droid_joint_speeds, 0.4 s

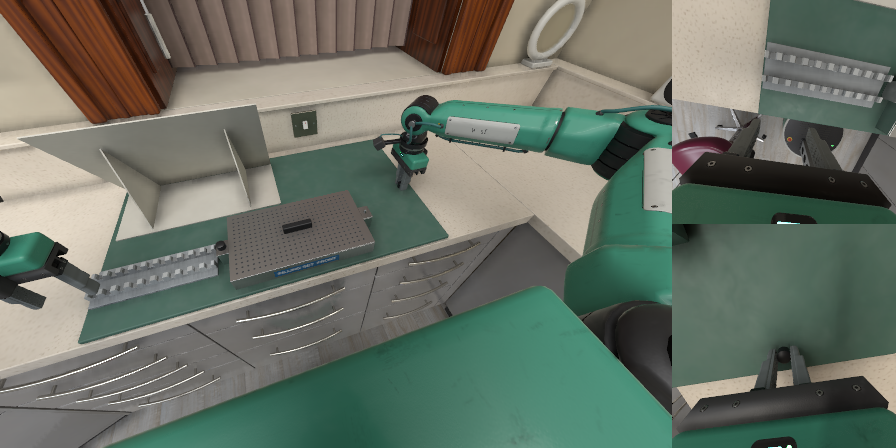R joints 94 61 -102 98 -90 81 -53, 591 -386 29, 1 0 -100, 100 -1 1, 19. L joints 128 74 -122 130 -80 88 52, 420 350 134, 0 0 -100, 0 -100 0, 68. Torso joints 626. Base. Camera 127 -24 511, 60 -20 -77, -31 -95 0

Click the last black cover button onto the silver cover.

[0.25, -0.01, 0.03, 0.18, 0.15, 0.22, 0.17, 1.00, 0.00, 0.00, 0.00, 0.00, 0.00, 0.00, 0.00, 0.38, -0.002, 0.000, 0.000, 0.000]
